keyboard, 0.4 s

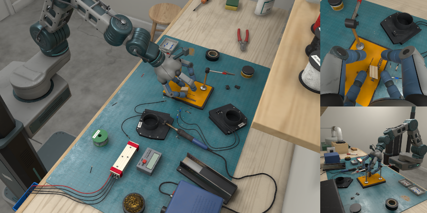R 127 774 755, 68 73 -3, -54 48 -69, 51, tips 0 -34 157, 35 0 157, 0 36 158, -36 0 158. Camera 1747, 3 76 64, 100 -3 0

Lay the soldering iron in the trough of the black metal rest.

> a4 r33 s31 e5 x2 index -1 0 0 middle 0 -1 0 ring 1 0 -1
